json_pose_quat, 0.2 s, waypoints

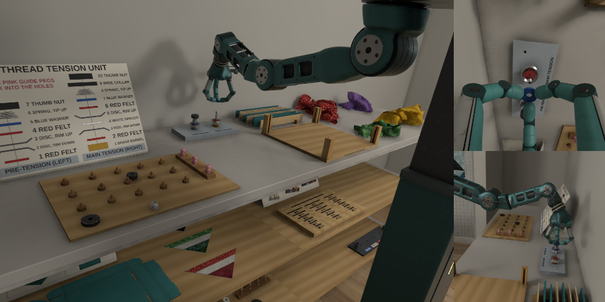R 724 -78 123, 1 -1 -100, -88 47 -1, 20, tips 0 -18 136, 16 9 136, -16 9 136. Base. Camera -267 725 431, 69 -62 -37, -63 -77 9
{"arm": {"position": [0.724, -0.078, 0.123], "rotation": [0.001, -0.516, 0.857, -0.006], "gripper": 0.020, "thumb": [0.000, -0.018, 0.136], "index": [0.016, 0.009, 0.136], "middle": [-0.016, 0.009, 0.136]}, "base": [0.000, 0.000, 0.000]}

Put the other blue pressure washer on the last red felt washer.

{"arm": {"position": [0.724, -0.077, 0.110], "rotation": [0.010, -0.516, 0.856, -0.025], "gripper": 0.005, "thumb": [0.000, -0.016, 0.136], "index": [0.012, 0.005, 0.133], "middle": [-0.011, 0.005, 0.132]}}
